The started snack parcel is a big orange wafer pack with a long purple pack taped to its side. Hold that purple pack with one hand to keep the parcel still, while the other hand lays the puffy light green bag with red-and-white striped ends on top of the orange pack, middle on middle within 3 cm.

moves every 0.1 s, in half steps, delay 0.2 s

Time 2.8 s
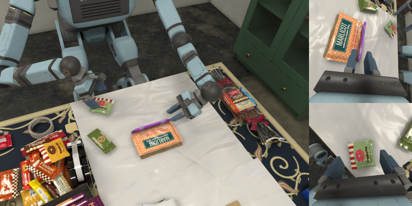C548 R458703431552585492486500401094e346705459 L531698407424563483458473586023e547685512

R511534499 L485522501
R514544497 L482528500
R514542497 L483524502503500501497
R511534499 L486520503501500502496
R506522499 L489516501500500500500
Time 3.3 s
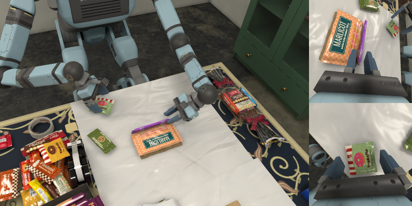C548 R461710431552585492486500401094e347707461 L528702407424563483458472586023e546688512

R504512500 L496508500
L498502501500500500497
hold
R500500500500500500467 L500500500500500500497
hold
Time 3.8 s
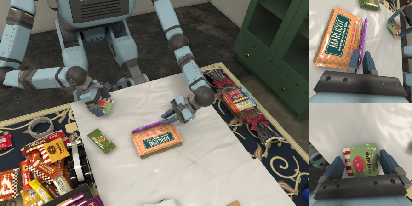C548 R462714431552585492486500401094e348709462 L526705407424562483458472586016e544690513

L500498500500500500497
hold
R500498500
R500486500
R500472500
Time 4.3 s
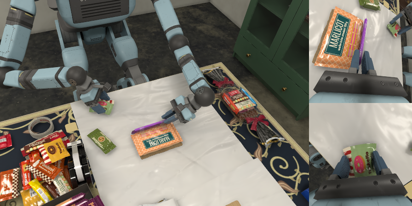C548 R462714431552585492486500401062e348709462 L526705407424562483458472586011e544690513

R503454496
R506442495e521486480
R510450493
R511466495
R504484496
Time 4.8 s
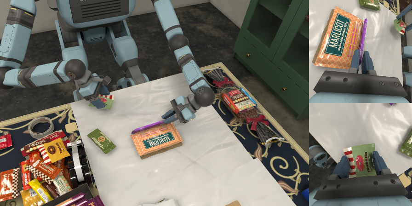C548 R463703430552585492486500401062e351706459 L526705407424562483458472586011e544690513

hold
hold
hold
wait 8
R512498489500504500500
R529496477500512500500
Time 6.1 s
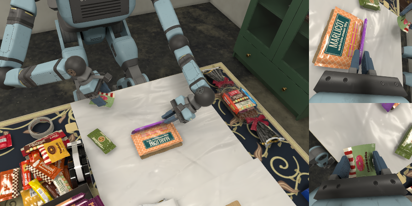C548 R464700429552585492486500401062e353705457 L526705407424562483458472586011e544690513

R545492461500522500500
R558488451500530500500
R559490448500534500500
R557490449500536500500
R553490451499536498500e570492492
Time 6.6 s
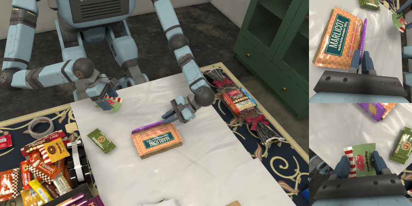C548 R473699421550585485471500404062e364703454 L526705407424562483458472586011e544690513

R551492454497536499500e569492494
R549494455498536501500e567488495
R551492454500538500500
R551492454499538498500e562472489
R549494455497536499500e551454477
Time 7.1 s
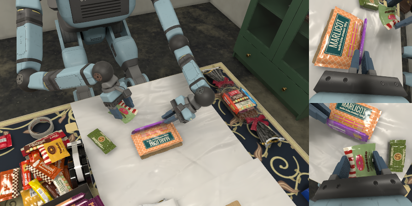C548 R488697408542585469441500419062e383701451 L526705407424562483458472586011e544690513

R550496452500536500500e547438469
R555496450500536500500e554428468
R561496444500536500500e563416470
R565500442499534498500e571410477
R561514451497524499500e571430493
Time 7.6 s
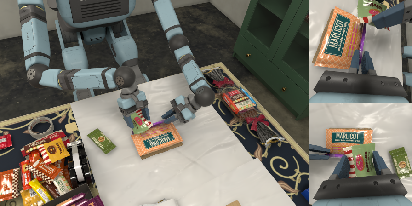C548 R502696395529585457417500444062e398687445 L526705407424562483458472586011e544690513

R552532465498512501500e563460509
R534542483e539482510
R517542498499502498500e513494503
R504532504e500502500
R502522504
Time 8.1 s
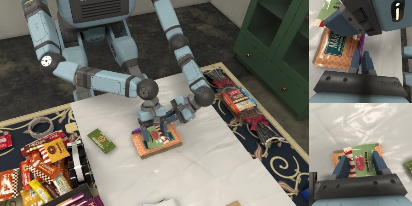C548 R517702384520585452408499461062e415672444 L526705407424562483458472586011e544690513

hold
hold
R500500500 L500500500
hold
hold
hold
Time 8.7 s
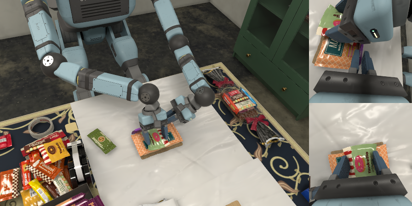C548 R518707385520585451408500461062e415672444 L526705407424562483458472586011e544690513

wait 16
R500500500500500500531
hold
hold
hold
hold
R499490503
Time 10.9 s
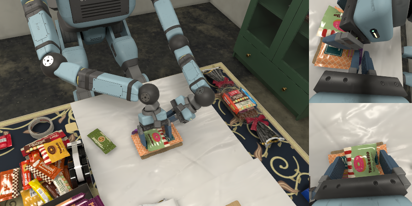C548 R518707385521585451408500461093e415672444 L526705407424562483458472586011e544690513

R497478504
R489462505
R481448507
R467440510
R450438512
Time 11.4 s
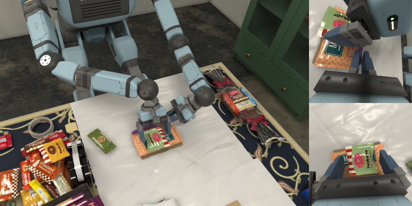C548 R516701386521585451408500461093e414671443 L526705407424562483458472586011e544690513

R441444512
R443454511
R454470507
R469482505 L500500500500500500505
R486492503
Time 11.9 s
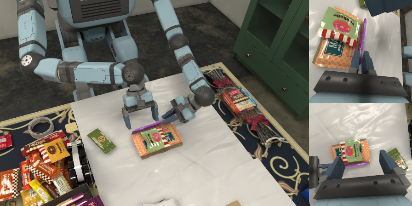C548 R502686389521585451408500461093e400668437 L526705407424562483458472586011e544690513

R496498500
hold
L500502500500500500513
L501504497
L503506496
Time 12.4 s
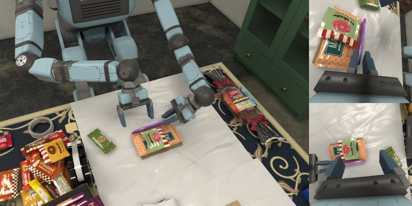C548 R499684389521585451408500461093e395668436 L526705407424562483458472586026e544690513

L504498496
L504488496
L510476497
L518470500
L530458503
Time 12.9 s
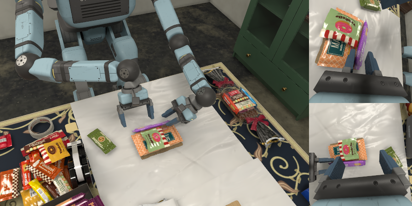C548 R499684389521585451408500461093e396668436 L527704406424562483458472586029e544688512

L542450508
L549448513
L549452518
L541464515
L526478512
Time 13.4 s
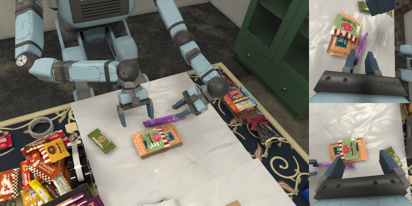C548 R499684389521585451408500461093e396668436 L537691408424562483458472586029e549683512

L512488505
hold
L500500500
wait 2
L499500503502494499500
L499500507504488500500
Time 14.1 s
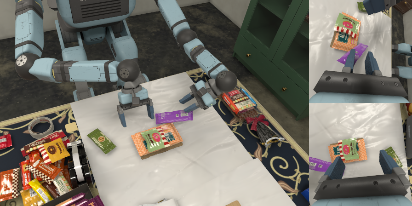C548 R499684389521585451408500461093e396668436 L542687411424562483458472586029e553681513

L500502509507482501500
L502502508508480503500
L503502510509476504500
L505504513511474504500
L505506513512472505500
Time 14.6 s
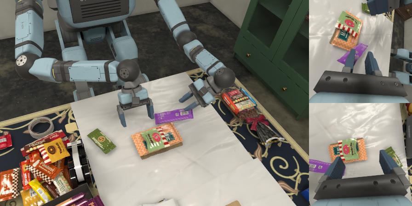C548 R499684389521585451408500461093e396668436 L542687412426563477448467579029e554686516

L505506513512470510500
L505508513513470512500e505534531
L507508514513470513500
L508510516513472516500
L507512514513472516500
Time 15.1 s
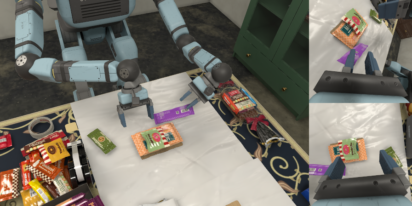C548 R499684389521585451408500461093e396668436 L543689416430561464432455558029e555696524

L509514513513474516500
L509516513512476519500
L509516513510478520500e470536515
L508514512508480521500e411544487
L507516510508482521500e384538469
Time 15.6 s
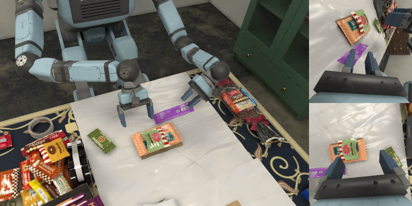C548 R499684389521585451408500461093e396668436 L546692420431555453428439533029e554705531

L507522510510484520500e393522469
L509522509507488519500e418510474
L508520507506490517500e437502478
L506516504505492515500e453498481
L505514502504496516500e465494484
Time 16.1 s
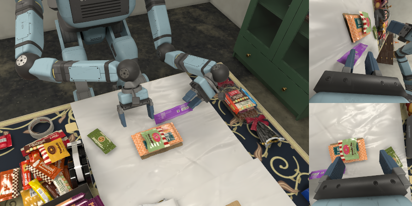C548 R500684389521585451408500461093e396668436 L548697423430545445438424517029e529713526

L505512502505498513500e478494488
L503512501503498510500e487496491
Le492498497
L500502500501500502500
hold
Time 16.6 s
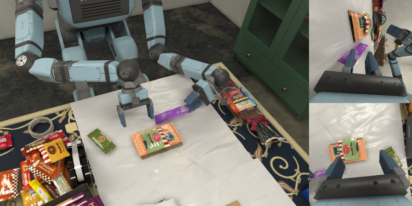C548 R499684389521585451408500461093e396668436 L550701424427538443448415511029e521712522

hold
R507504505500486500460 L494500496
R515506512500474500460 L487500493
R519508515499470498460 L478500488
R519508515499468498460 L475500486
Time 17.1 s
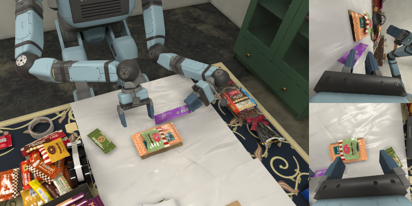C548 R500685390523585452410500457089e395668436 L550701423426537444449415510029e520711522

R519510515499466498460 L472500485
R519510515499466498472 L470500484
R519510515499466498500 L467500483498500501500
R519510515499468498500 L466500481
R519512515499468498500 L464502482
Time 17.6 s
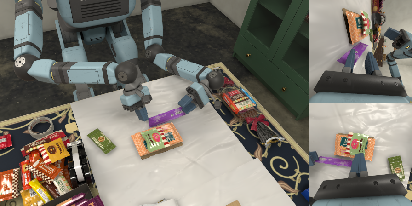C548 R505687394537584460427500432000e394670437 L543701420426538444449415510029e516711521

R517512516499466498500 L464502482498502501500
R517512516499466498500 L466502481
R516512514499468498500 L469500482499500503500
R516514514499468498500 L472502485
R515516512499466498500 L476502488
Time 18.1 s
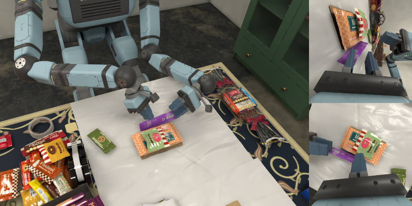C548 R510690398549583473452500412000e393671437 L533702415426536444449415512029e511710519

R514516511499468498500 L478502488498500501500
R511514508499474498500 L482500491
R507508505500484500500 L491500496
hold
R500500500
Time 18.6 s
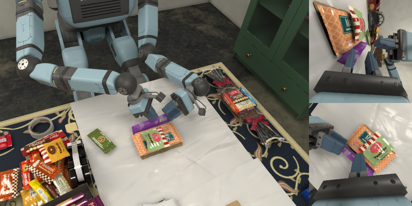C548 R514694401556582488480500402000e395673438 L526702411425535443451414513029e507709518

hold
hold
hold
R500502500 L501502497500504500500
R500504500 L502504495500508500500
R501508502 L503502492501510497500
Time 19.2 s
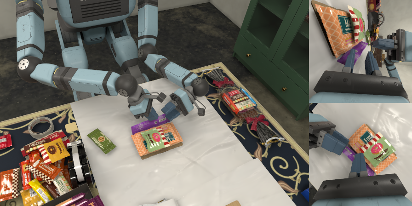C548 R515695401556582490482500402000e395673438 L526702411425534443451414513029e507709518

R503508501 L504500489502512495500
R503508501 L503500487504514494500
R503510501 L504504487504516496500
R501512502 L504502487503516496500
R500512500 L503502487501518497500
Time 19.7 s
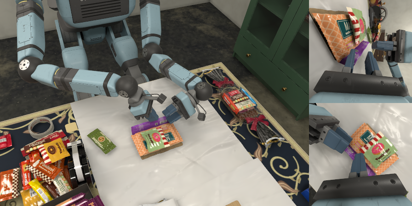C548 R515697402556582490482500402000e395674438 L527703408420538453449415517029e513705515

R502510499 L504502489499516498500
R502510499 L504502489500514500500
R501508502 L503502492500512500500
R500506500 L502502495500508500500
L501500497500504500500
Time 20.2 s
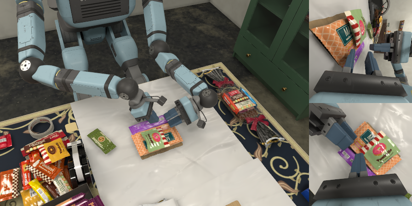C548 R515700402556582490482500402000e396675439 L528703405415539466452416524029e521696509

hold
L500500500
hold
hold
hold
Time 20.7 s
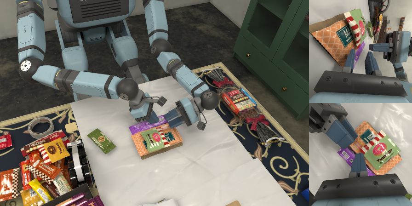C548 R516700402556582490482500402000e396675439 L528703404414539468452416526029e523694508

R497500504499498498500 L496494509492506493497
R494500505501494497500 L492488520484514486496
R491500509501490497500 L488486524479518481500
R488500513501488497500 L485488528478518480497
R488500515500486496500 L482492527477518480500e495528521
R485500514500486496500 L480496526477518480497e508530525
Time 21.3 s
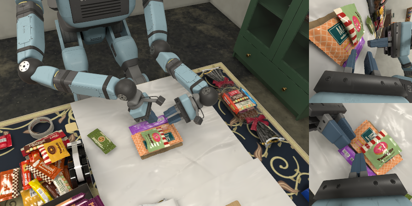C548 R514700403558581492486500401000e394676439 L527701408415544471448424538025e522696509

R485502514501486497500 L480500526478518480500e516530528
R485502514501484497500 L477504525478518480497e519530529
R485504514500484496500 L476508523477520480500e511526526
R485504514502486495500 L478512522477520480497
R487504513502486495500 L478514518477518480500
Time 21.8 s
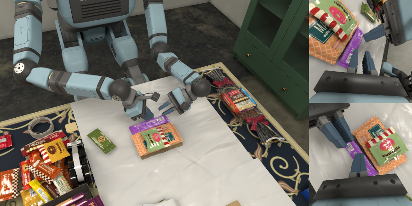C548 R510701407561579500500501400000e389679439 L521700415421555475443446562016e523705516

R487504513501486497500 L477520516478518480497
R487506513501484497500 L478524514478518480500
R487508513500484496500 L480526510477518480497
R487512513500486496500 L485530505476518479500
R488512511501486497500 L489532501478518480497
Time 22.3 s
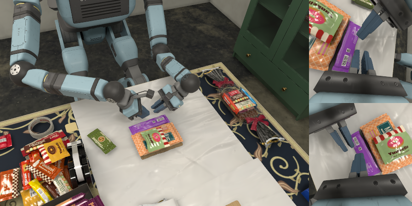C548 R506702411563577510514501401000e384681440 L514705420428565475448473581009e523711522

R489514510501486497500 L494528496480516483500
R491514509500486496500 L497524495484512486500
R492516506500486496500 L502516490491508491500
R494518505501486497500 L505506484
R496518504501486497500 L506500486
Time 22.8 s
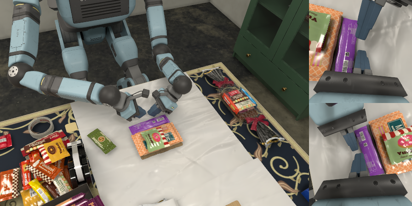C548 R503705414564574519527500404000e381684441 L512713420436572472459498591000e525714526

R496516502500486496500 L504498491
R498514501501490497500 L504494494
R500510500502494499500 L503490496
R502504499 L501486497
R503500496 L501484497
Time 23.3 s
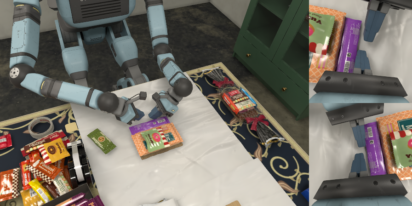C548 R502710415564572527539500408000e381687442 L513713417436572472460500592000e526711523

R503496492 L500484496
R504496489 L502484495
R505496488 L504484494
R505494488 L504488494
R505490488 L502492495
